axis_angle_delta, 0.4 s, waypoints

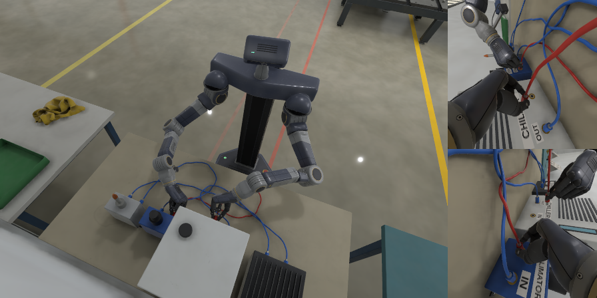R 689 -152 58, 74 0 -67, -1 100 0, 1, tips 15 35 124, 16 59 125, 7 44 66, -10 41 58, -21 39 53. L 644 31 106, 74 0 -67, 0 100 0, 4, tips 16 -33 124, 16 -59 126, 7 -45 62, -10 -43 55, -22 -42 51. Base. Camera 945 148 1058, -55 -19 -81, -37 93 4

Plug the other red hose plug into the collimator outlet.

right position: 1.3 -0.6 0.3; rotation: -0.14 -0.88 -0.46 0.2; gripper: 0.0; thumb: 0.5 3.5 -1.8; index: 0.7 -3.2 -1.7; middle: 0.0 0.1 -0.3; ring: -0.1 0.1 -0.1; little: 0.0 0.2 -0.2
left position: 0.0 0.0 0.0; gripper: 0.0; thumb: 0.1 -1.3 -0.4; index: 0.2 1.3 -0.4; middle: 0.0 0.0 0.0; ring: 0.0 0.0 0.0; little: 0.0 0.0 0.0
base: 0.0 0.0 0.0
